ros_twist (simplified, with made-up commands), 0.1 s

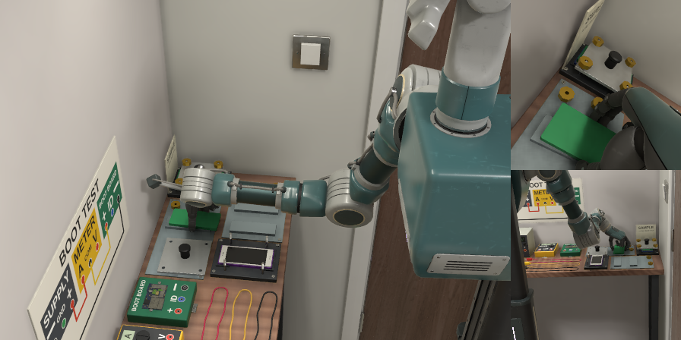R 503 -425 11, 13 -3 -99, -10 -100 2, 52, tips 15 14 124, 23 80 125, 6 80 125, -10 40 63, -21 39 57. Base. Camera 290 770 1108, 4 -78 -62, -100 -5 0

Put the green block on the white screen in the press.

twist: {linear: {x: 0.000, y: 0.000, z: 0.010}, angular: {x: 0.00, y: 0.00, z: 0.00}}
gripper: {position: 0.036}
thumb: {thumb_x: 0.000, thumb_y: 0.000, thumb_z: 0.000}
index: {index_x: 0.000, index_y: 0.000, index_z: 0.000}
middle: {middle_x: 0.000, middle_y: 0.000, middle_z: 0.000}
ring: {ring_x: 0.000, ring_y: 0.000, ring_z: 0.000}
little: {little_x: 0.000, little_y: 0.000, little_z: 0.000}
cmd_vel: {linear: {x: 0.000, y: 0.000}, angular: {z: 0.00}}
